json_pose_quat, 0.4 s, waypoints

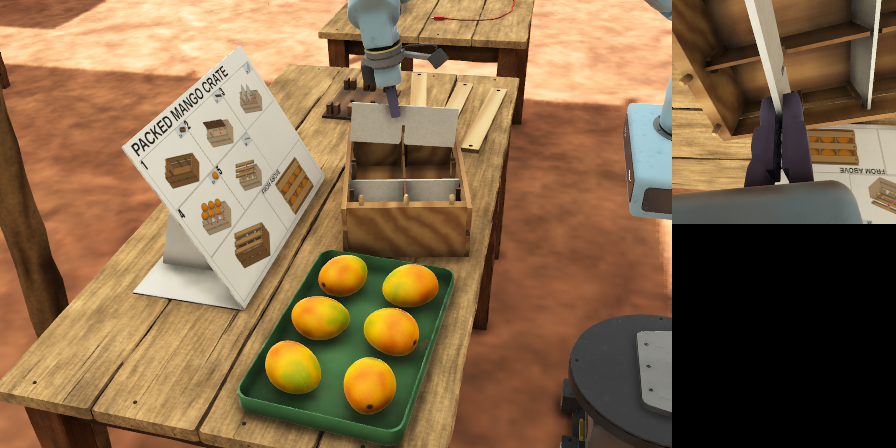R 601 202 174, -17 -3 -99, -22 98 0, 3. Camera 348 1374 708, 25 -80 -54, -96 -28 -4
{"arm": {"position": [0.601, 0.202, 0.174], "rotation": [0.086, 0.110, -0.990, 0.007], "gripper": 0.003}}

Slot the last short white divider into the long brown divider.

{"arm": {"position": [0.604, 0.203, 0.132], "rotation": [0.128, 0.108, -0.986, 0.015], "gripper": 0.000}}
